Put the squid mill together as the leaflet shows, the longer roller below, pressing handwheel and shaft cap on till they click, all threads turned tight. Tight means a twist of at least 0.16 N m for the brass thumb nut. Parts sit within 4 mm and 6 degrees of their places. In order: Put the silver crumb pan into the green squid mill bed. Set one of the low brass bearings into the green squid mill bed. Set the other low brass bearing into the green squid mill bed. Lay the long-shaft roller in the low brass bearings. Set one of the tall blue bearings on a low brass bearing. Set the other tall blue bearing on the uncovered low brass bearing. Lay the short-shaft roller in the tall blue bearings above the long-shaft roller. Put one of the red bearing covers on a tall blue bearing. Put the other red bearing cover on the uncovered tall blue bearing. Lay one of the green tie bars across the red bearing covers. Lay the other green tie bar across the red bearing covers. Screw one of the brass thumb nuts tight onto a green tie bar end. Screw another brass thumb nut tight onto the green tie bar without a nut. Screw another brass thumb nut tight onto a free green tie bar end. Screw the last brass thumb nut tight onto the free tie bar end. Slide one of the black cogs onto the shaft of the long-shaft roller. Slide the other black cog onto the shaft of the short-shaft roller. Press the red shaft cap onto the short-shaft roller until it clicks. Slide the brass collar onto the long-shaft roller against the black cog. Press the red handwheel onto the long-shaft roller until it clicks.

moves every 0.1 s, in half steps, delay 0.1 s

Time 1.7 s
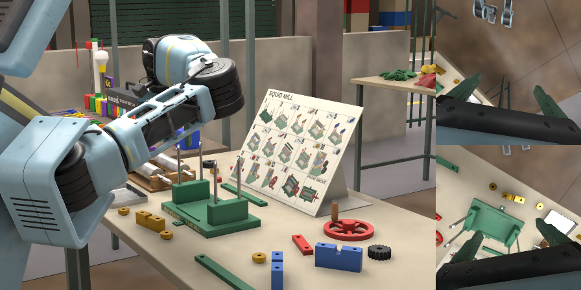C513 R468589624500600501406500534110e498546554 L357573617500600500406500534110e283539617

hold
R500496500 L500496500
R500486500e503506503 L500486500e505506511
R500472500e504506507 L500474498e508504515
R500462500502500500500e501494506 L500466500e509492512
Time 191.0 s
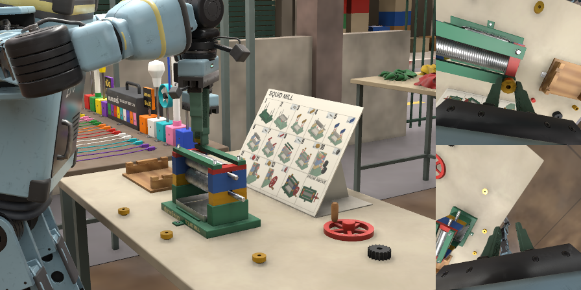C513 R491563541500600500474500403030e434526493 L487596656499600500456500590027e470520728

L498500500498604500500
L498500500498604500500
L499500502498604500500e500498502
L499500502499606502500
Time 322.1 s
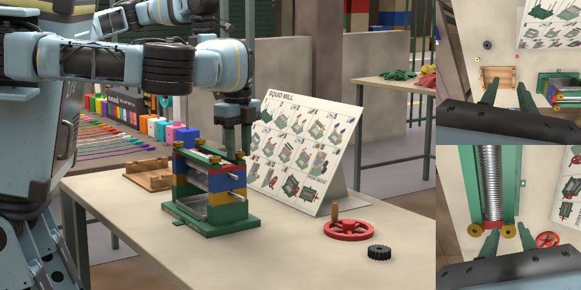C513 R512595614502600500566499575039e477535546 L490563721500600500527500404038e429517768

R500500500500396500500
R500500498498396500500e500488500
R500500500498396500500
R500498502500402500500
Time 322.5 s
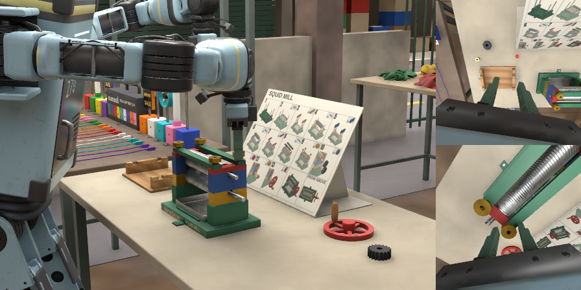C513 R512595614502600500495500600039e477534546 L490562721500600500527500404038e429517768

R500502500500438500500
R500500498500478500500
hold
R500500500498500500461
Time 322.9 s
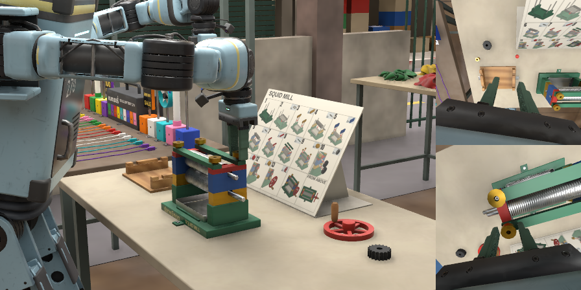C513 R512595614502600500458500591039e477533546 L490563721500600500527500404038e429517768

hold
hold
hold
R502500500500508500500
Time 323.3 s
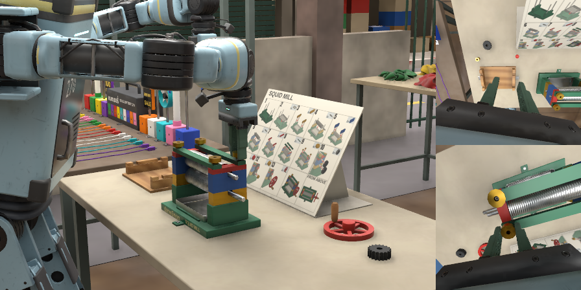C513 R512595614502600500458501591027e477533546 L489563721500600500527500404038e429517768

R502500500502544500500
R502500500502584500500
R502500500502602500500
R502500500502604500500
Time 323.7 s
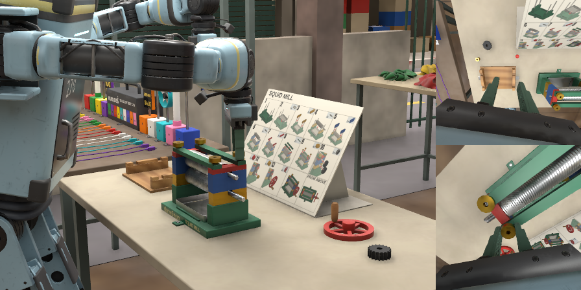C513 R512595614501600499499501600027e477534546 L489563721500600500527500404038e429517768

R502500500502604500500
R502500500502606500500
R502500500501606498500
R502500500501604498500
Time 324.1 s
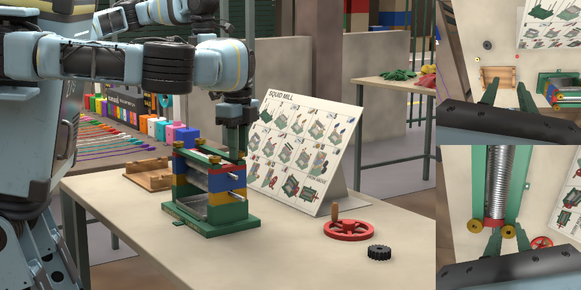C513 R512595614501600499570500571027e477535546 L489563721500600500527500404038e429517768

R502500500501604498500e499498496
R501500498501606498500
R501500498501606498500
R501500498501604498500
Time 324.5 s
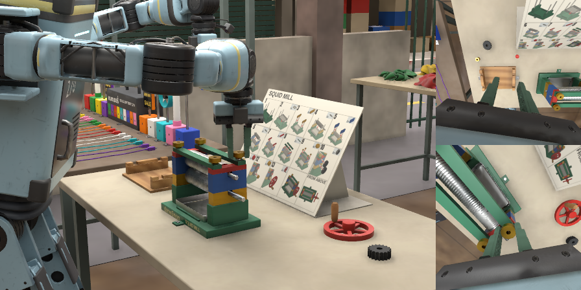C513 R512595614500600499600500501027e477535546 L490563721500600500527500404038e429517768

R500500498501604496500
R500500498501606496500
R500500498501606498500
R500500498500604498500
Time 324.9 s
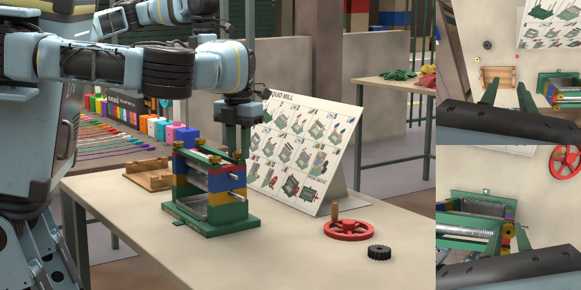C513 R512595614501600500571499430027e476537546 L490563721500600500527500404038e429517768

R500500498500604498500
R500500500500606498500
R500500500500606500500
R500500500501604498500e500500498
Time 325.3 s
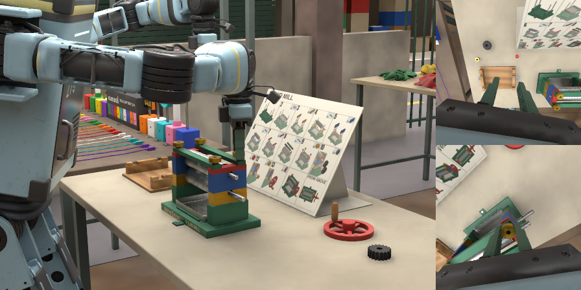C513 R512596614501600500500500400027e476538546 L490563721500600500527500404038e429517768

R500500500500604498500
R500500500502606500500
R500500500502606500500
R500500500502606500500
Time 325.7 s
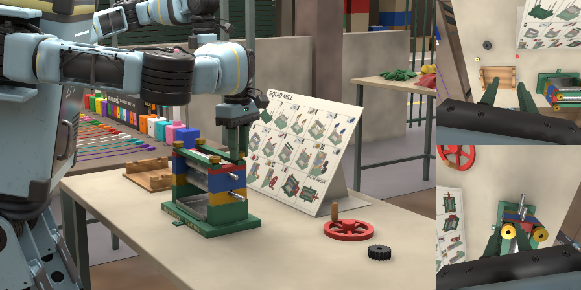C513 R512596614501600500429501429027e476539546 L490563721500600500527500404038e429517768

R500500500502604500500
R500500500502598500500
R500500500502562500500
hold
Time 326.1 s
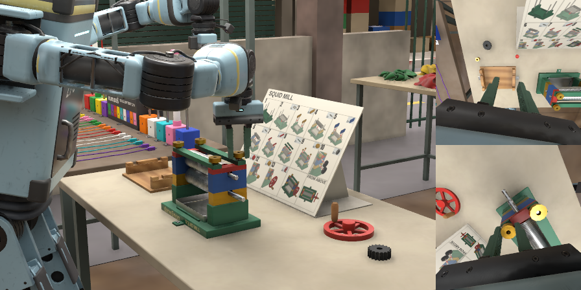C513 R512596614501600500400501494027e476541546 L490563721500600500527500404038e429517768

hold
hold
R500500502501500498512
hold
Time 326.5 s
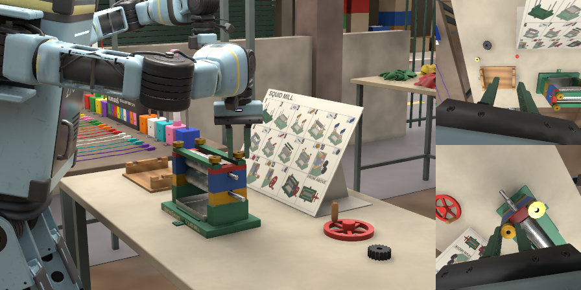C513 R512596614501600500400501498028e476542546 L490563721500600500527500404038e429517768

R500500500
hold
R500500500500476500500
R500500500498436500500
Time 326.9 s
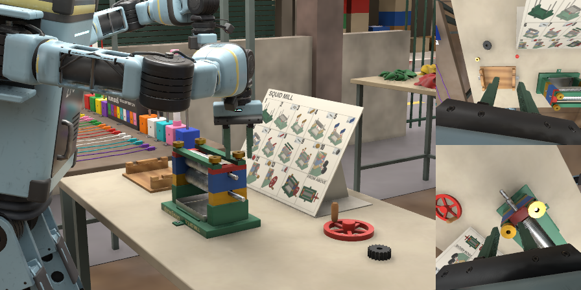C513 R512596614502600500400502496039e476542546 L490563721500600500527500404038e429517768

R500500500498406500500
R500500500500396500500
R500500500500396500500
R500500500498396500500
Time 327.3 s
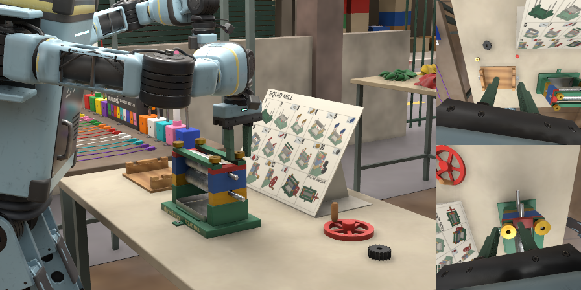C513 R512596614502600500426501433039e476541546 L490563721500600500527500404038e429517768

R500500500498394500500
R500500500498394500500
R500498500500396500500
R500500500500396500500e502486500
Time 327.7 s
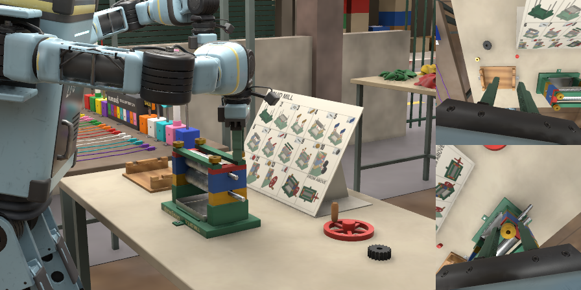C513 R512596614501600500495500400039e476539546 L490563721500600500527500404038e429517768

R500500498498396500500
R500500500498396500500
R500500500500396500500
R500500500500394500500
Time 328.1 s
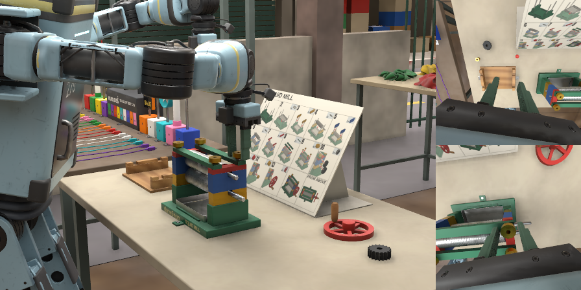C513 R512596614501600500567499425039e476537546 L490563721500600500527500404038e429517768

R500500500498394500500
R500500500498396500500
R500500500500396500500
R500500500500396500500
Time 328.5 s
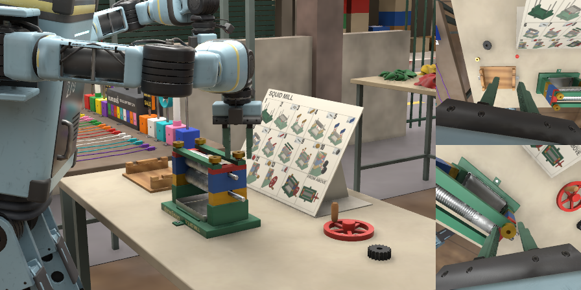C513 R512596614502600500600498495039e476536546 L490563721500600500527500404038e429517768

R500500500498396500500
R500500500498396500500
R500500500498394500500
R500500500498394500500
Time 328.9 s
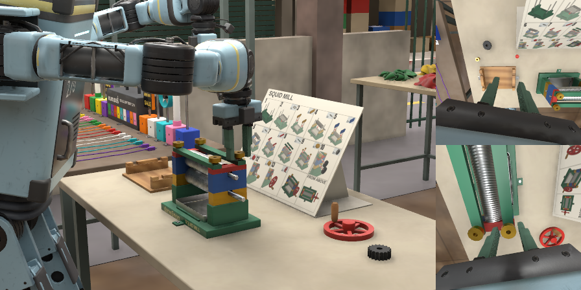C513 R512596614502600500574499567039e476535546 L490563721500600500527500404038e429517768

R500500500500396502500
R500500500500396502500
R502500500498396500500
R500500500498396499500
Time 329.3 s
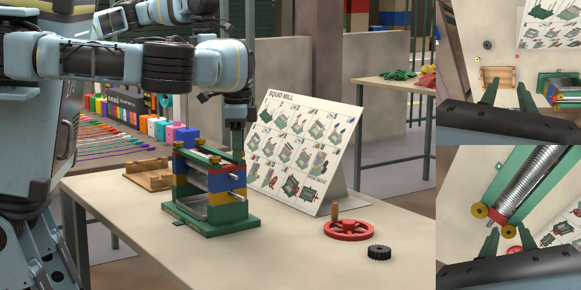C513 R512596614501600500505500600039e477535546 L490563721500600500527500404038e429517768

R500500500500396500500
R500500500500394500500
R500500500498418500500
R500500500498460500500
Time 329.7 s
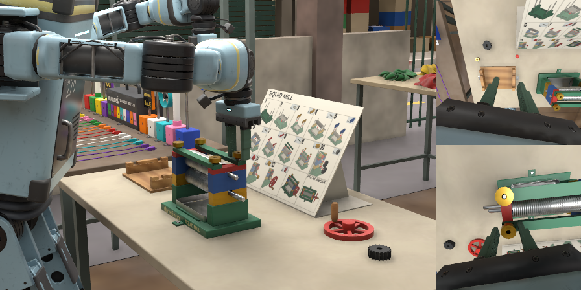C513 R512596614502600500434501576039e477534546 L490563721500600500527500404038e429517768

hold
hold
R500500500500502500461
hold
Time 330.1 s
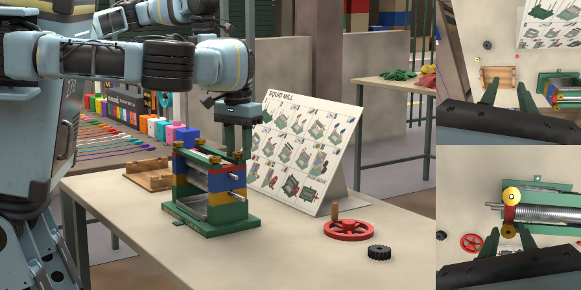C513 R512596614502600500427501569038e477534546 L490563721500600500527500404038e429517768

hold
hold
R500500500500524500500e501492498
R500500500502564500500
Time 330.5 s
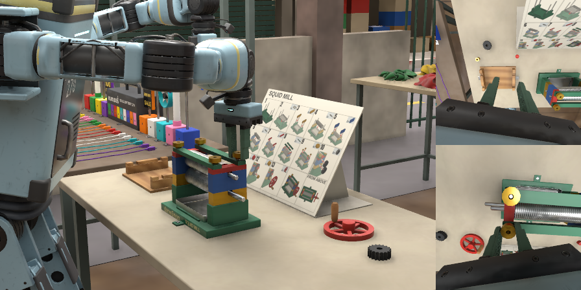C513 R512596614501600500429501571027e477534546 L490563721500600500527500404038e429517768

R500500500502594500500
R500500500502604500500
R500500500502604500500
R500500500502604500500
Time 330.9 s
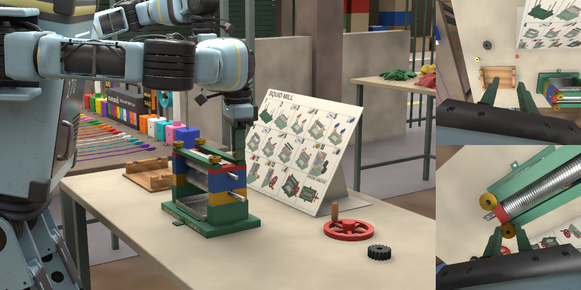C513 R512596614501600499490501599027e477533546 L490562721500600500527500404038e430517769

R500500500501606498500
R500500500501606498500
R500500500501604498500
R500500500501604498500
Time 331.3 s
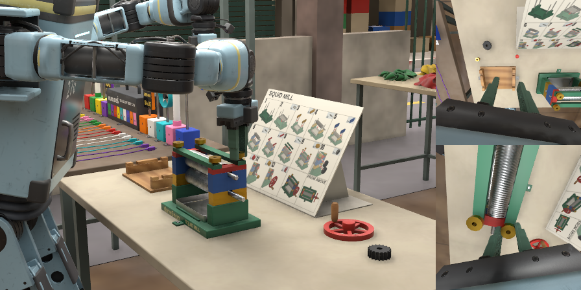C513 R512596614501600499563500577027e477535546 L490563721500600500527500404038e430517768

R500500500501606498500
R500500500501606498500
R500500500501604498500e497498497
R500500500501604498500
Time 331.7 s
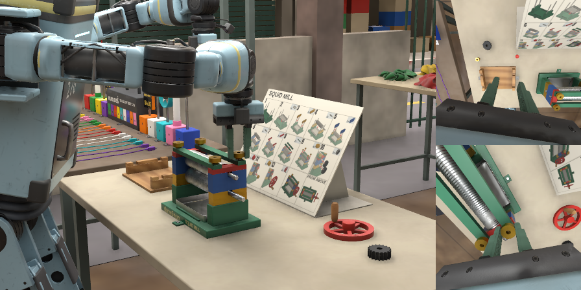C513 R512596614500600499600500510027e477536546 L490563721500600500527500404038e430517768

R500500500501604498500
R500500500501604496500
R500500500501606496500
R500500500501606498500
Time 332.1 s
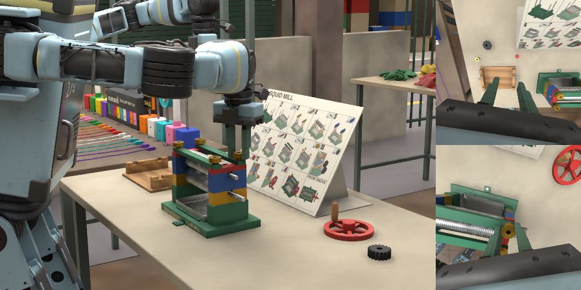C513 R512596614501600500577499437027e476537546 L490563721500600500527500404038e429517768

R500500500500604498500
R500500500500604498500
R500500500500606498500
R500500500500606498500
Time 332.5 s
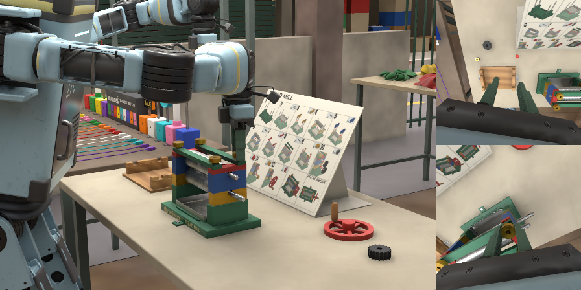C513 R512596614501600500510500400027e476538546 L490563721500600500527500404038e429517768

R500500500501604498500
R500500500501604498500e500502498
R500500500502606500500
R500500500502606500500
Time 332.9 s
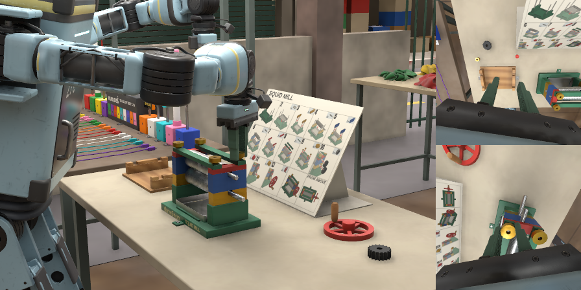C513 R512596614501600500437500423027e476539546 L490563721500600500527500404038e429517768

R500500500502604500500
R500500500501604498500
R500500500501582498500
R500500500501540498500
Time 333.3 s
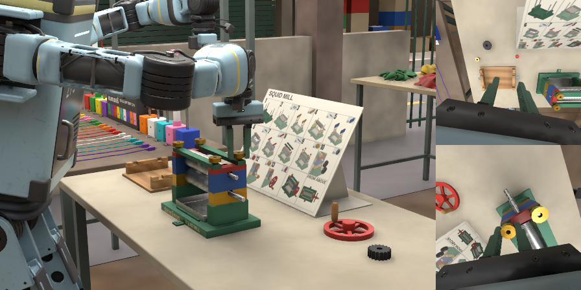C513 R512596614501600500401501488027e476541546 L490563721500600500527500404038e429517768

hold
hold
R500500500501500498512
hold
